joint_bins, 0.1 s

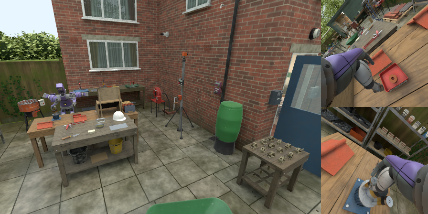R joints 150 15 -119 81 100 -107 147, 557 -138 974, 0 0 -100, -3 -100 0, 23, tips 14 26 124, 23 64 125, 6 64 125, -10 43 56. L joints 140 66 -90 127 69 -84 60, 495 231 1003, 3 9 -100, -100 -1 -3, 49, tips 15 -3 124, 15 -90 125, 6 -44 74, -10 -40 66. Torso joints 335. Base. Camera 4045 545 2097, -85 40 -34, 42 91 1

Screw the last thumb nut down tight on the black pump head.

131 140 130 148 111 142 103 70 128 128 128 128 128 128 128 130 128 128 128 128 128 128 128 128 128 128 128 131 128 128 128 128 128 128 128 128 128 128 128 128 128 128 128 128
